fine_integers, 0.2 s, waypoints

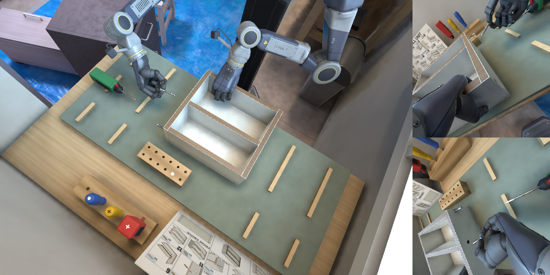R 468 -116 139, -10 97 -23, 50 -15 -85, 0, tips 18 37 106, 19 55 108, 7 44 67, -10 42 60, -22 40 54. L 331 27 65, -5 1 -100, -100 4 5, 10, tips 15 -32 124, 22 -57 126, 4 -58 125, -13 -58 123, -28 -56 109. Base. Camera 798 170 840, -34 -12 -93, -49 87 7
46802,-11592,13866,-17269,-5418,-2929,0,1761,3669,10642,1894,5531,10768,666,4432,6712,-971,4193,5962,-2163,4017,5413,33062,2711,6507,21515,-22497,-611,1021,1479,-3225,12403,2246,-5711,12558,449,-5781,12472,-1323,-5760,12268,-2783,-5593,10910,0,0,0

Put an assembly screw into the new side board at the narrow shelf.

46156,-9198,11885,-16526,-2697,-3040,0,1791,3874,10571,1919,5374,10697,666,4435,6728,-979,4193,5902,-2084,4072,5340,33090,2714,6361,21500,-22492,-474,0,1654,-6447,10995,2005,-3936,11814,404,-5031,12161,-1224,-5262,12069,-2587,-5137,10743,-64,-3,1
